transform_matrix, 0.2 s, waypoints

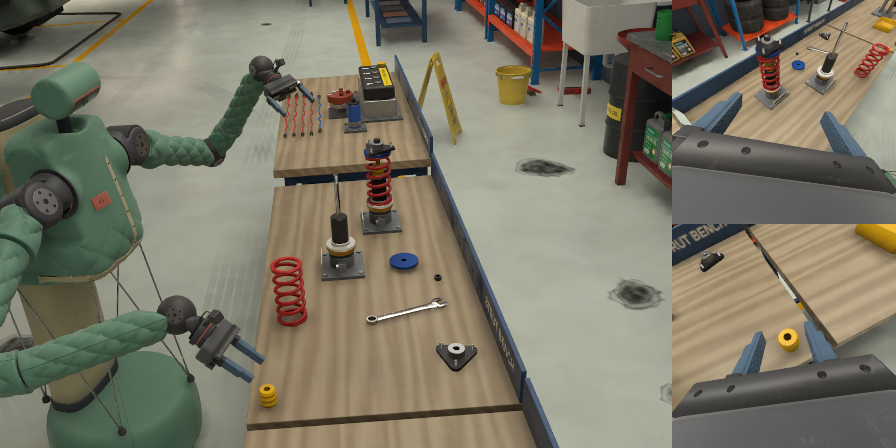R 803 -506 840, 82 -1 -58, -1 -100 0, 55. L 587 525 1111, 74 -45 -50, -59 -79 -16, 110. Base. Camera 1389 -1640 1825, -27 85 -45, 96 27 -7
right matrix: 0.578 -0.012 0.816 0.803 -0.007 -1.000 -0.010 -0.506 0.816 0.000 -0.579 0.840; gripper: 0.055
left matrix: 0.319 -0.588 0.743 0.587 -0.414 -0.792 -0.449 0.525 0.852 -0.165 -0.496 1.111; gripper: 0.110
base: 0.000 0.000 0.000

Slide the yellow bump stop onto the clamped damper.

right matrix: 0.578 -0.013 0.816 0.807 -0.007 -1.000 -0.012 -0.506 0.816 0.001 -0.578 0.806
left matrix: 0.318 -0.588 0.744 0.586 -0.415 -0.792 -0.448 0.525 0.853 -0.166 -0.496 1.111
